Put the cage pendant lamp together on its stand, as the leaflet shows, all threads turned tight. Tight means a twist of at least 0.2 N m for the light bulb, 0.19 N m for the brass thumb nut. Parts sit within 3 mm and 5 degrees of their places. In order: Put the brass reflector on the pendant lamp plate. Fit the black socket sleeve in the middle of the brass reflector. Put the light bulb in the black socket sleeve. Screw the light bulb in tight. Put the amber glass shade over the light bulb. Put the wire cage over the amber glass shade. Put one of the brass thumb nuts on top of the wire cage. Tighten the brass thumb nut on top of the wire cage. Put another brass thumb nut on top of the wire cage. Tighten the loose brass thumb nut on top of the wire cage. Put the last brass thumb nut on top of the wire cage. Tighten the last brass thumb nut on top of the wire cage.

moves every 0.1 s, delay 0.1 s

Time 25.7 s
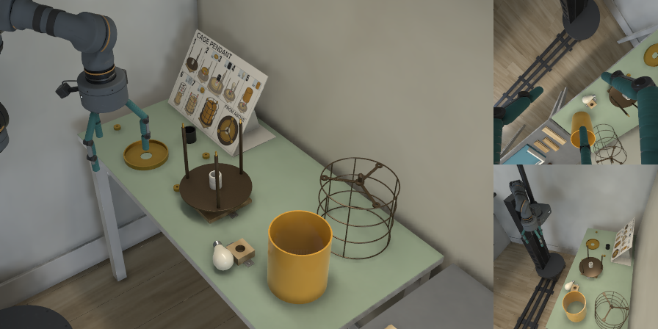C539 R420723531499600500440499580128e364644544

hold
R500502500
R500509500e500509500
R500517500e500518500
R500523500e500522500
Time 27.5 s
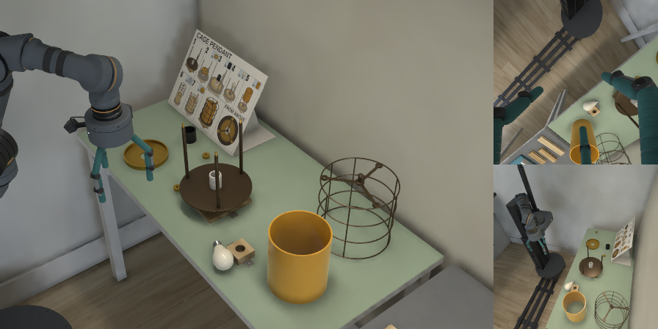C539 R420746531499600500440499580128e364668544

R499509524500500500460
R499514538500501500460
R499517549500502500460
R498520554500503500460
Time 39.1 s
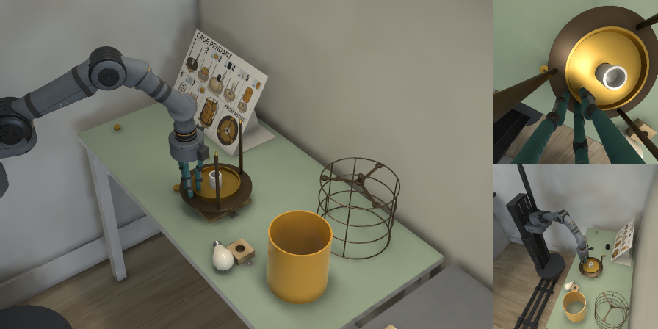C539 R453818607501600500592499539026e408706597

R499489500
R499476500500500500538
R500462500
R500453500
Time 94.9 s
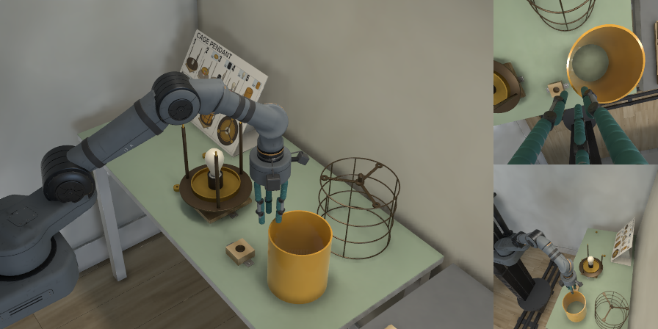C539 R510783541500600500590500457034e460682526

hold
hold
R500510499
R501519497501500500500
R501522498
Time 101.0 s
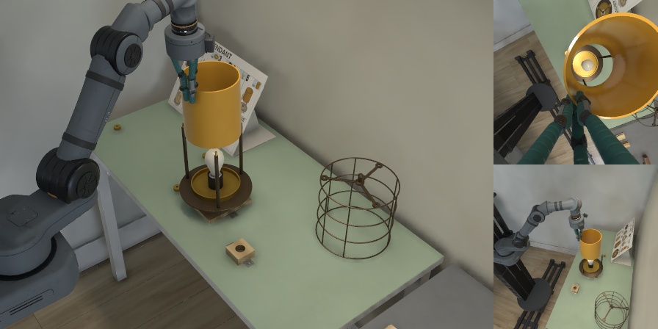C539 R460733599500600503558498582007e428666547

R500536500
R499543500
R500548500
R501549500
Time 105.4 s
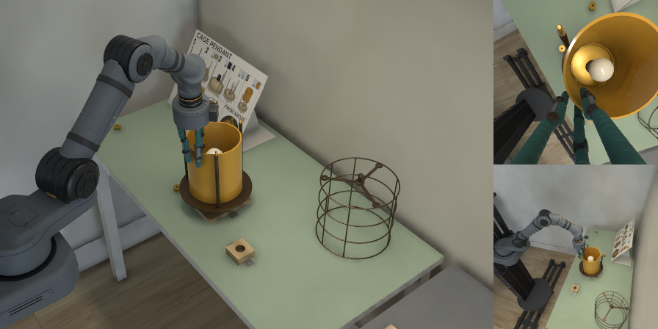C539 R460781598500600503558498581028e432675555

R500488500
R500476500500499500505
R503464499500498499500
R509459497500494499500
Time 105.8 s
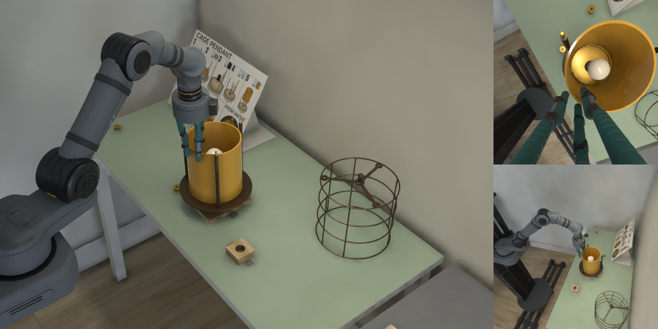C539 R460772598501600503557497582033e430671552

R522461496500484496500
R533468494501474494500
R538476493501468492500
R538484493500465490500
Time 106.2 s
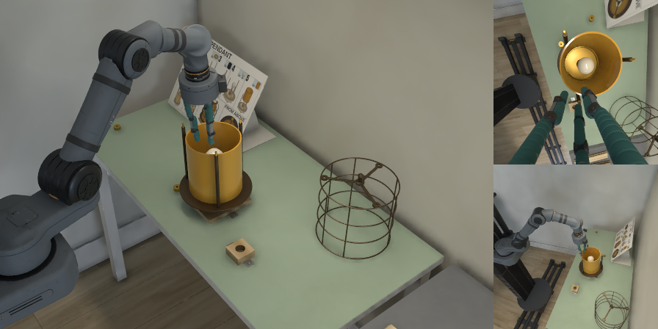C539 R473758595507600506526493596033e433668546

R538489494499464489500
R538491494498464489500
R538493494497464489500
R538495494496464488500
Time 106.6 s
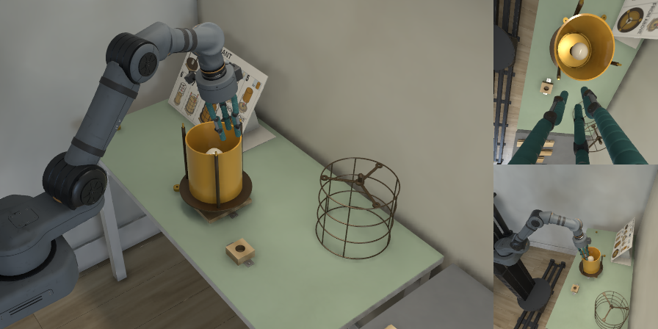C539 R489754593519598510470496595033e438668541

R538496494495465487500
R538496494494465487500
R539497493493465487500
R539498493492466486500
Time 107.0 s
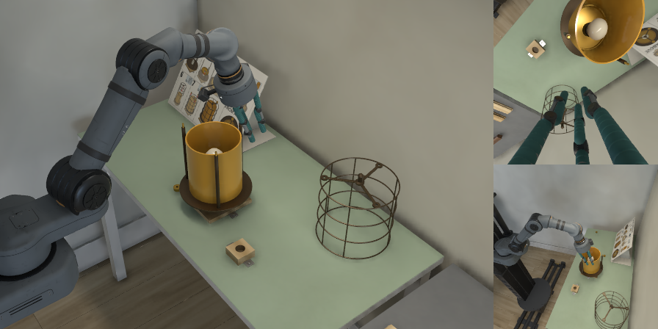C539 R506752590530594515427513567033e444669537

R539498493491466485500
R537498494491466485500
R538499494489467485500
R539500494488468485500
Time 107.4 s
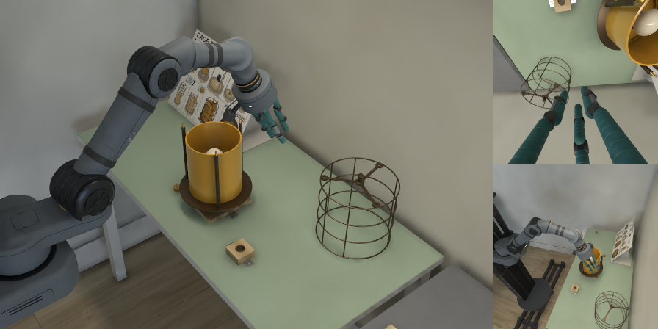C539 R522752587541589520409537520033e451672533

R538501494487468484500
R538501493487469483500
R538501493486469483500
R538502494485470483500
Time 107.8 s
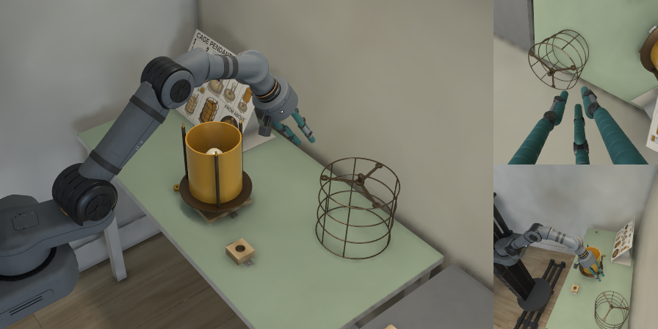C539 R541753583552582525427557463033e458677529

R538503494484471482500
R538504494483471482500
R537506494482472482500
R538508493481473481500
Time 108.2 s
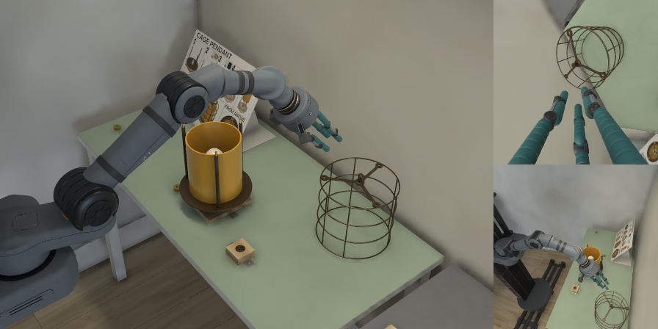C539 R555755581560575528461557428033e465685526

R540513494481474481500
R540519493482477482500
R532525494487484486500
R522527496492491492500
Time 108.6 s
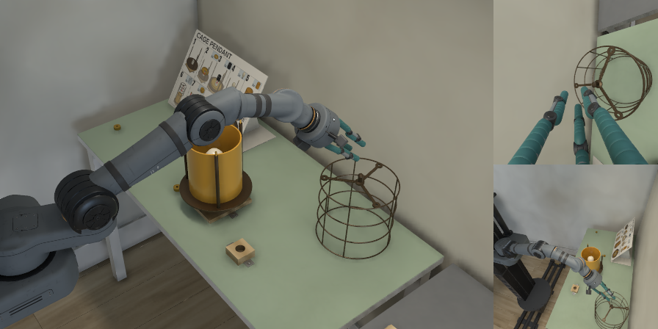C539 R571763578567568531502540409033e473699524

R512522499497496496500
R504516500
R501509500
R500505500500500500500
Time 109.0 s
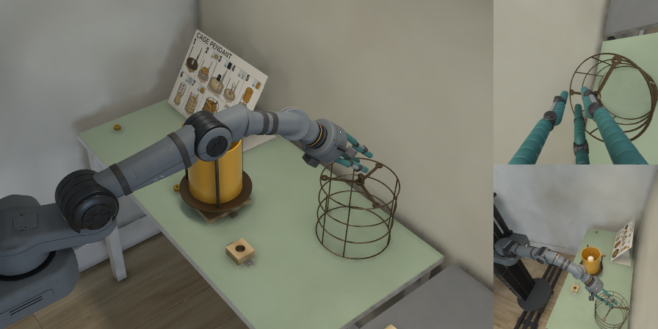C539 R574770578568566532506538408033e475706524

R500503500
hold
R500501500
hold
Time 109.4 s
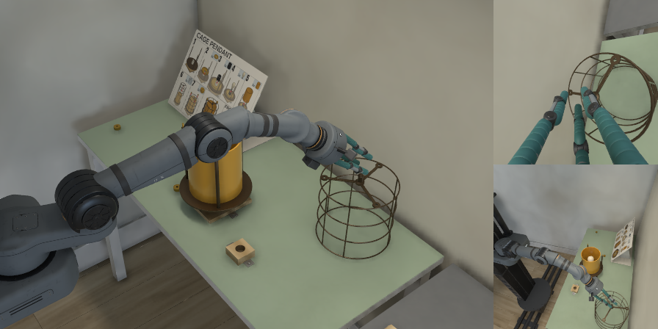C539 R574771578568566532507538408033e475707525

hold
hold
R500508500
R500517500
R501518500
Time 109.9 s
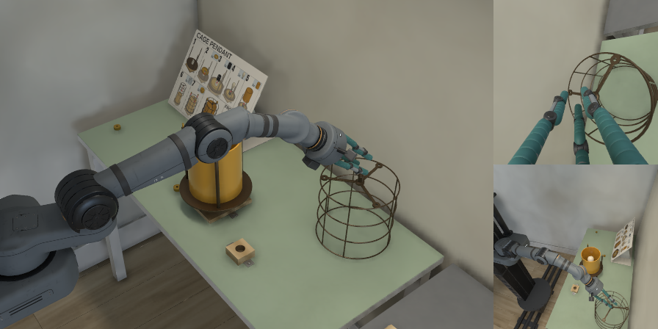C539 R574773577568566532507538408033e475709525

R501515500
R500513500
R499512500500500500480
R500507501
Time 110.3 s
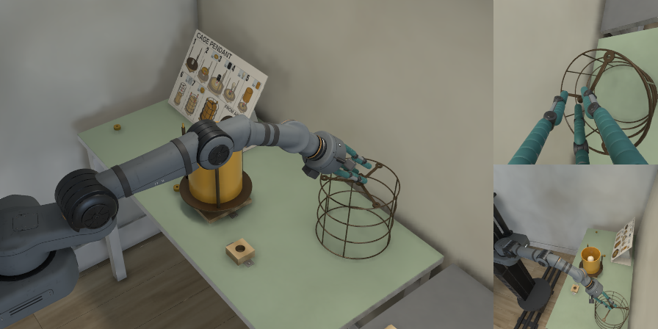C539 R574780577568566532506538408033e476713525

hold
hold
hold
hold
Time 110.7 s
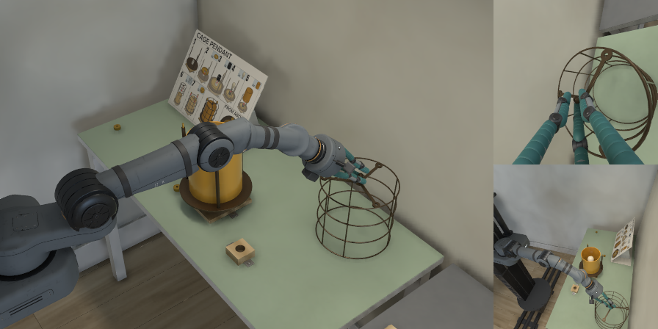C539 R574781578568566532506538408019e476714526

hold
R500499499500500500490
hold
hold
hold
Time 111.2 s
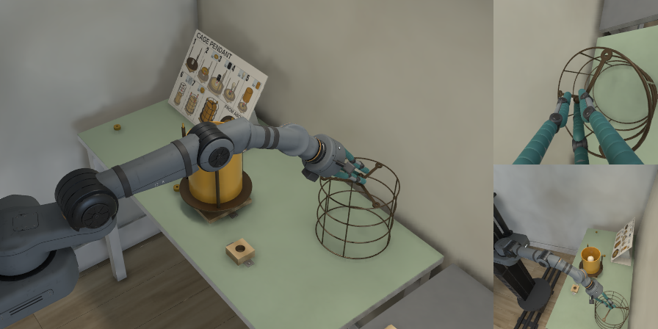C539 R574781578568566532506538408019e476714525

hold
R500499500
hold
R500498500
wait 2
R500489500
R500479500
R499474500
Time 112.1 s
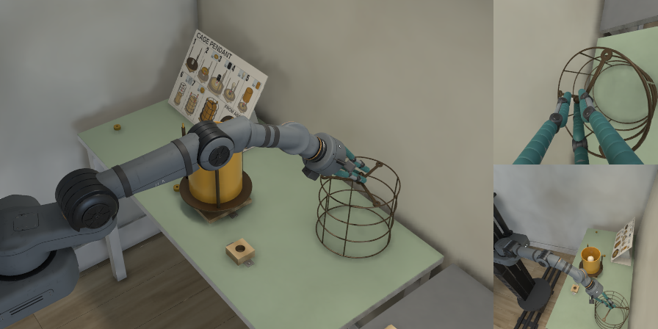C539 R575777578568566531506537407019e476711525

R498477500
R499485500
R501493500
R501498500500500499500
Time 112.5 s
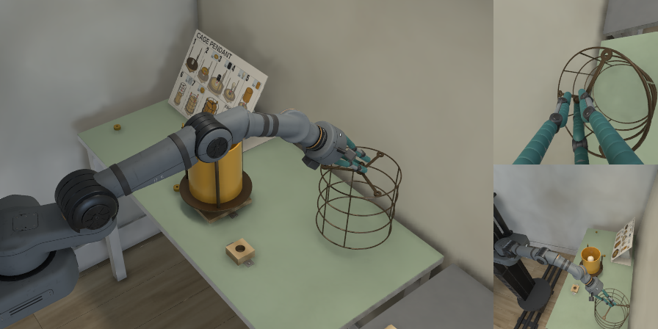C539 R574771578568567532506538408019e475707525

R500498500
hold
hold
hold
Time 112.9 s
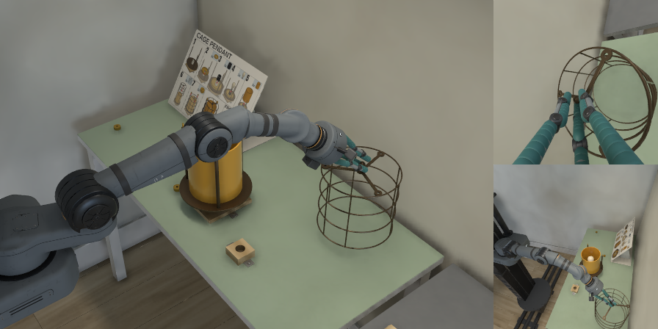C539 R574771578568566531506537407019e475707525

hold
R500488500
R498476500
R493463502
R487457504
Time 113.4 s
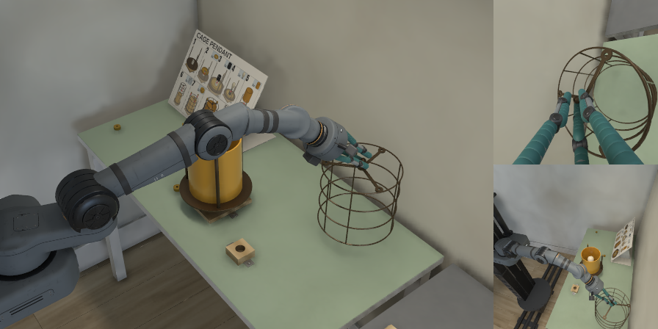C539 R574765578568566531506537407019e474701524

R480453507500502500500
R473455509
R467457512500502500500
R463459513501503500500
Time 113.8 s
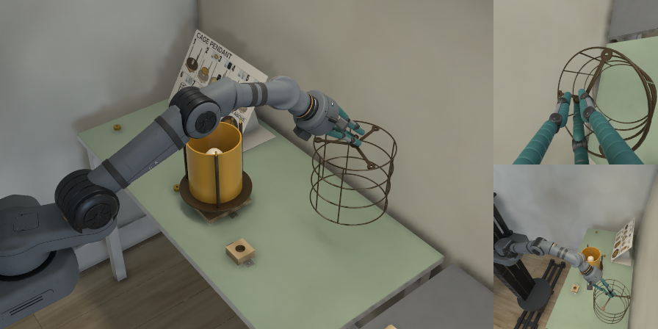C539 R565745581569566530504537407019e465684525

R461462513501503500500
R459465514500503500500
R457467515
R457469515500502500500
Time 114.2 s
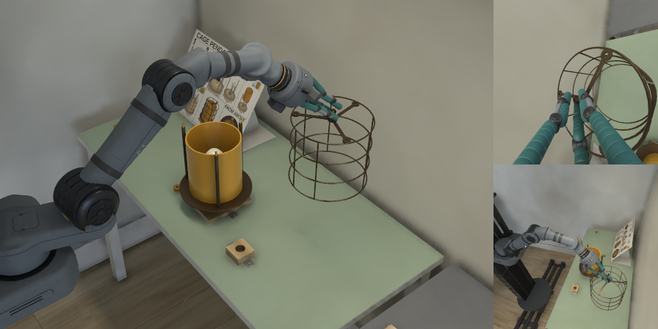C539 R548730587570566527500538407019e452671527

R456470515500503500500
R455471515500503500500
R454473517500503500500
R453475517501503500500
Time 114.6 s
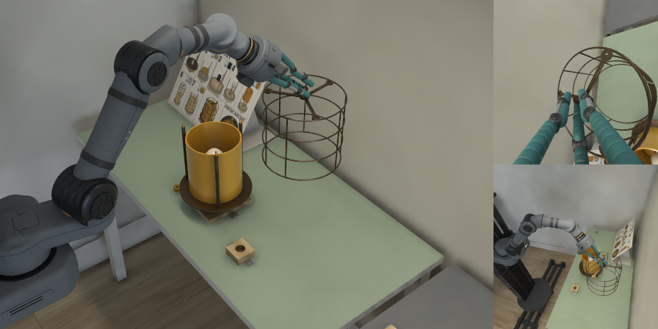C539 R529717593571566524497537407019e439663530

R452477517501503500500
R452479516500502500500
R451480517500502500500
R450482517500503500500
